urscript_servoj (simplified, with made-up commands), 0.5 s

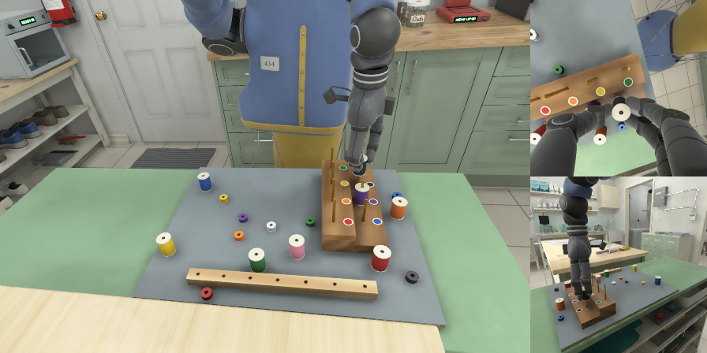R joints 132 -5 -108 110 -52 35 42, 496 262 114, -7 0 -100, -98 21 7, 16, tips 0 -19 176, 15 20 177, -15 19 177. Torso joints 483. Camera 1080 272 509, -73 -30 -61, -32 94 -9
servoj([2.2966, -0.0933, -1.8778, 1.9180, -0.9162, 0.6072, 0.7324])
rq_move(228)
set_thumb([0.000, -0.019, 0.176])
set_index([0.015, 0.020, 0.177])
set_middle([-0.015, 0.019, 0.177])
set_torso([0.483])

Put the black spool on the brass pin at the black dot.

servoj([2.2536, -0.1104, -1.9017, 1.9302, -0.9035, 0.5485, 0.7420])
rq_move(253)
set_thumb([0.000, -0.004, 0.170])
set_index([0.015, 0.006, 0.173])
set_middle([-0.015, 0.007, 0.173])
